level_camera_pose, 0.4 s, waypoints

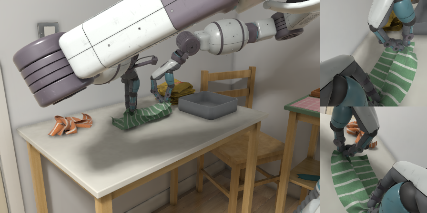R 17 346 1201, 10 100 -2, -98 10 18, 0, tips 22 51 152, 29 70 154, 5 68 153. L -109 345 1082, 1 100 -8, 13 -8 -99, 0, tips 21 -52 151, 29 -69 154, 6 -67 152. Camera 439, 0 30 95, 100 0 0
R504586550510600498402510518000t500500500i500500500m500500500 L473586520501600492513492401000t500500500i500500500m500500500

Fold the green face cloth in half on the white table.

R510592545508600498402508518000t501511496i500491497m500499499 L478592515500600493513493401000t502489496i500510497m500501500
